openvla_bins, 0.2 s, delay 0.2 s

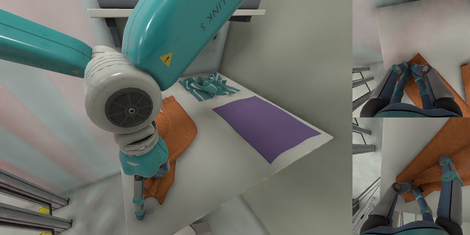R -58 129 273, 0 73 68, 99 7 -8, 0, tips 0 -4 123, 75 0 122, 0 9 122, -75 0 122. L -185 -65 480, -11 24 97, 58 -77 26, 0, tips 0 6 124, 8 0 124, 0 -6 124, -8 0 124. Base. Head -6 42. Camera 296, 0 -74 -67

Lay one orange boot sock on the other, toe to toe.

128 128 128 128 128 128 0 128 128 128 128 128 128 128 128 128 128 128 128 131 122 121 128 128 128 83 128 147 130 150 128 130 128 107 130 107 128 130 128 128 128 128 128
